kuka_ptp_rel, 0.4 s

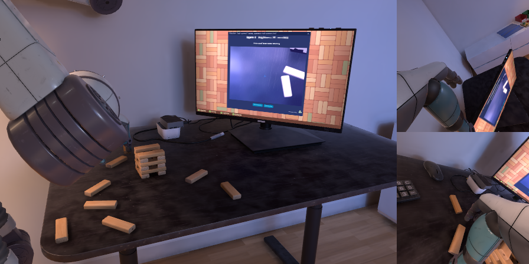R joints 35 38 -79 123 5 -67 55, 384 24 37, 0 -1 -100, 86 51 -1, 66, tips 21 -1 153, 21 117 155, 9 54 92. L joints 81 13 -38 83 32 -106 36, 814 33 599, 0 0 -100, -100 0 0, 119, tips 21 14 152, 30 -130 154, 6 -130 154. Torso joints 566. Camera 142 -918 424, 47 82 -32, 86 -50 -1

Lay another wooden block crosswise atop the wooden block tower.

R: PTP_REL {A1 -0.76, A2 -0.15, A3 -0.14, A4 -1.38, A5 -0.89, A6 1.34, A7 0.10}
R: GRIP(54.0)
R: SET_thumb({thumb_x 0.1, thumb_y 6.5, thumb_z 0.0})
R: SET_index({index_x 0.0, index_y -7.0, index_z 0.0})
